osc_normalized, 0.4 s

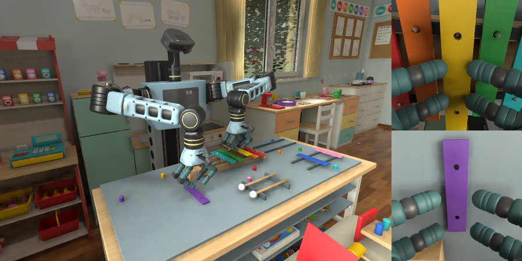R 539 -179 40, 0 0 -100, 0 -100 0, 25, tips 19 -20 109, 19 20 109, -19 21 109, -19 -20 109. L 412 100 55, 0 0 -100, 0 -100 0, 15, tips 19 16 109, 19 -15 109, -19 -15 109, -19 16 109. Base. Camera 1058 -470 390, -83 48 -27, 51 86 -4

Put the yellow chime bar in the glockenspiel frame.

[0.000, 0.000, 0.000, 0.000, 0.000, 0.000, 0.56, 0.000, 0.000, 0.000, 0.000, 0.000, 0.000, 0.000, 0.000, 0.000, 0.000, 0.000, 0.000, -0.003, -0.004, -0.082, 0.000, 0.000, 0.000, 1.00, 0.000, 0.000, 0.000, 0.000, 0.000, 0.000, 0.000, 0.000, 0.000, 0.000, 0.000, 0.000, 0.000, 0.000, 0.000]
